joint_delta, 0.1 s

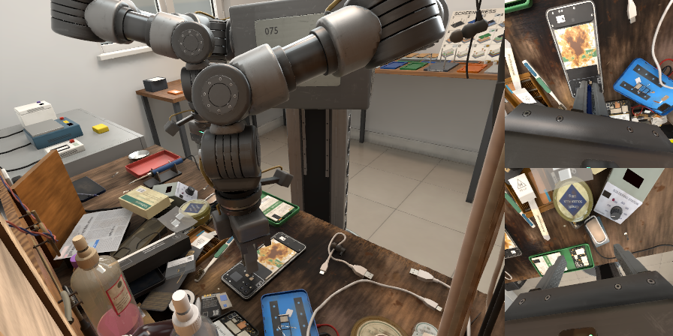R joints 108 19 -108 135 -70 4 48, 370 -140 92, 0 0 -100, -41 -91 0, 88. L joints 98 -3 -113 69 -71 16 116, 579 25 43, 0 0 -100, 73 68 0, 8. Torso joints 624. Base. Camera 912 215 425, -80 -39 -47, -38 92 -11

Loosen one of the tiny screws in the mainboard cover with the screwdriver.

R500500500499500500499500 L493502505493496502724492 B500500500
